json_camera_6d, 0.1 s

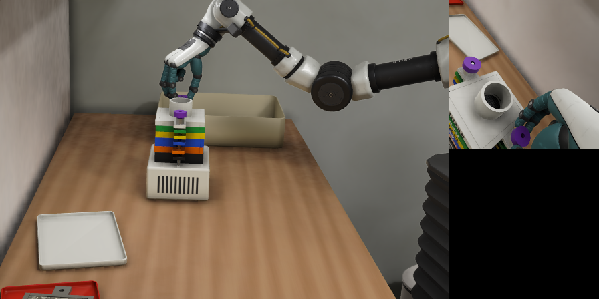R -100 -128 1780, -5 95 30, -90 9 -43, 22, tips 14 29 124, 24 66 126, 6 66 126, -9 40 65, -22 39 59. Base. Camera 623, 5 -95 -30
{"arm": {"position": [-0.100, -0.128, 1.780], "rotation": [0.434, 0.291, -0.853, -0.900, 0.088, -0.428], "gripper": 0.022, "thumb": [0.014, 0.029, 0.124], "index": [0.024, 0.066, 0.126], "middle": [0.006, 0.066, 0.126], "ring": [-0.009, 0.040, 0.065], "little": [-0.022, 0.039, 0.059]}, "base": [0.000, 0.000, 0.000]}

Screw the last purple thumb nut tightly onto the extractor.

{"arm": {"position": [-0.100, -0.127, 1.778], "rotation": [-0.009, 0.300, -0.954, -0.999, -0.048, -0.005], "gripper": 0.004, "thumb": [0.018, 0.050, 0.117], "index": [0.022, 0.054, 0.122], "middle": [0.006, 0.056, 0.121], "ring": [-0.010, 0.040, 0.063], "little": [-0.021, 0.039, 0.057]}, "base": [0.000, 0.000, 0.000]}
